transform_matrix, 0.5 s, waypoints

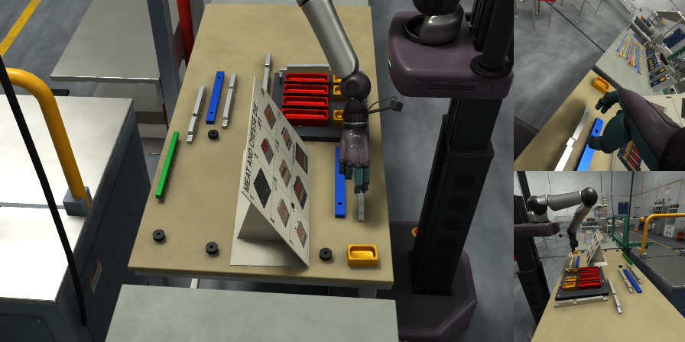R 215 234 948, -2 -1 -100, -4 100 -1, 53, tips 15 13 124, 24 81 126, 7 81 125, -10 40 66, -22 39 59. Base. Camera 342 1354 2058, 9 -71 -70, -100 -9 -3
matrix: -0.999 -0.038 -0.024 0.215 -0.038 0.999 -0.010 0.234 0.024 -0.009 -1.000 0.948; gripper: 0.053; thumb: 0.015 0.013 0.124; index: 0.024 0.081 0.126; middle: 0.007 0.081 0.125; ring: -0.010 0.040 0.066; little: -0.022 0.039 0.059
base: 0.000 0.000 0.000

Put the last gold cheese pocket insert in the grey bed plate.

matrix: -0.998 -0.058 -0.003 0.209 -0.058 0.998 -0.007 0.407 0.003 -0.006 -1.000 0.932; thumb: 0.015 0.014 0.124; middle: 0.006 0.080 0.125; little: -0.021 0.039 0.059
